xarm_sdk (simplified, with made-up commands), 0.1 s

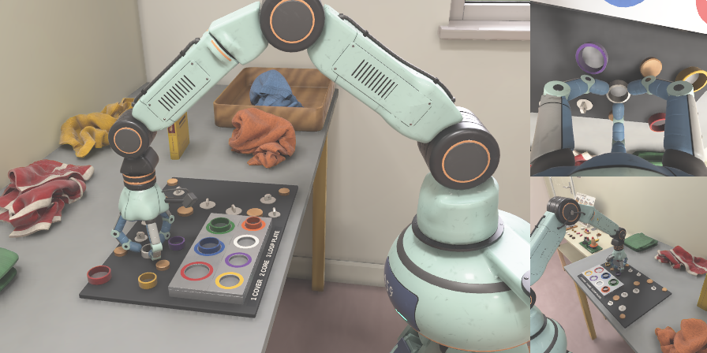R 534 -130 20, 0 0 -100, 70 71 0, 30, tips 0 -23 133, 20 11 133, -20 11 133. Base. Camera 484 840 633, -17 -88 -44, -98 20 -3
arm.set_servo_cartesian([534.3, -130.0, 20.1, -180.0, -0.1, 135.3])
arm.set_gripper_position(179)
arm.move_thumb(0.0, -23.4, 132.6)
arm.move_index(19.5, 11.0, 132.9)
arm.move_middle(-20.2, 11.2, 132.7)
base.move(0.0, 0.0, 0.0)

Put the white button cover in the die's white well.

arm.set_servo_cartesian([534.3, -130.1, 20.8, -180.0, -0.1, 135.3])
arm.set_gripper_position(79)
arm.move_thumb(0.0, -18.7, 129.6)
arm.move_index(12.5, 7.0, 127.9)
arm.move_middle(-13.1, 7.3, 128.0)
base.move(-0.1, 0.1, 0.0)
